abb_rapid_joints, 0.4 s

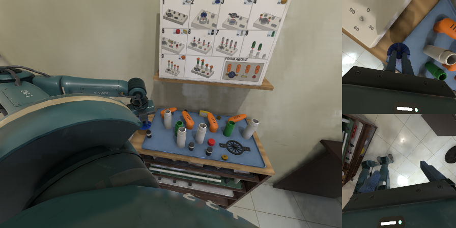R joints 92 92 -70 132 -75 105 -138, 283 -361 257, 0 0 -100, 0 -100 0, 110. L joints 83 110 -97 133 -109 78 95, 256 469 115, 8 18 -98, 94 -35 1, 15. Torso joints 418. Base. Head 49 41. Camera 84 64 534, 49 57 -66, 76 -65 0
T_ROB_R: MoveAbsJ [91.6,92.4,-70.5,132.4,-75.4,105.5,-138.0], vmax, fine, tool0;
T_ROB_R: g_MoveTo 110.0;
T_ROB_L: MoveAbsJ [82.8,110.4,-96.8,132.5,-109.1,78.4,94.5], vmax, fine, tool0;
T_ROB_L: g_MoveTo 14.8;
Set_torso [418.2];
Set_base [0.0,0.0,0.0];
Set_head [49.4,41.3];

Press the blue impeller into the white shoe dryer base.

T_ROB_R: MoveAbsJ [91.8,92.2,-70.3,132.2,-75.2,105.8,-137.9], vmax, fine, tool0;
T_ROB_L: MoveAbsJ [82.9,126.6,-95.2,126.5,-104.2,74.4,72.1], vmax, fine, tool0;
T_ROB_L: g_MoveTo 9.0;
Set_torso [416.4];
Set_base [-0.1,0.1,0.0];
Set_head [49.3,41.2];
